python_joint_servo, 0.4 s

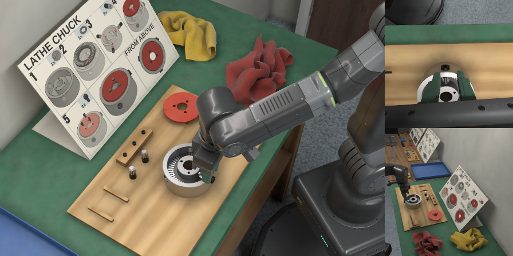R joints 7 13 100 -1 64 44, 424 -111 88, 5 -1 -100, 77 64 3, 28. Torso joints 347. Camera 715 489 1147, -23 -55 -80, -92 39 -1
arm.servo_j([0.119, 0.233, 1.738, -0.009, 1.118, 0.761])
arm.gripper.move(0.028)
torso.move(0.347)

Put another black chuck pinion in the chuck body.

arm.servo_j([0.232, 0.331, 1.618, -0.009, 0.880, 0.251])
